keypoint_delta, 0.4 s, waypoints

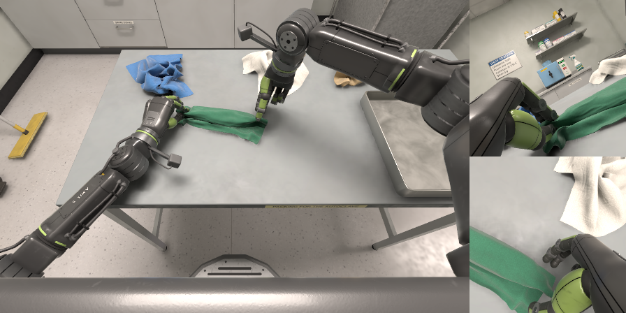R 69 460 431, -27 84 -47, 16 52 84, 60, tips 15 9 125, 24 84 125, 6 84 126, -10 40 66, -22 39 59. L -150 485 458, 32 63 71, -11 77 -63, 0, tips 15 -38 125, 26 -48 125, 7 -49 125, -10 -43 56, -22 -42 51. Base. Head 0 58. Camera 1327, 0 85 53, 100 0 0

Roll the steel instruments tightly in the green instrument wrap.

R500508498499498496500503503t500500500i500499500m500499500r500500500l500500500 L500500500t505463481i492516492m498516489r500500500l501501501 B500500500
